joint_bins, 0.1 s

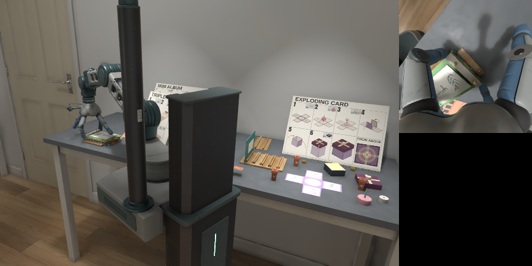R joints 17 -14 53 58 -1 69 63, 729 -72 39, 0 0 -100, 41 -91 -1, 108, tips 0 -63 158, 117 0 143, 0 64 157, -120 0 142. Torso joints 583. Base. Camera -678 553 557, 66 -68 -33, -71 -70 3

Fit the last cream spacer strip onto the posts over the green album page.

128 128 128 128 128 128 128 177 128 126 128 128 128 128 128 130 128 128 128 128 128 128 128 128
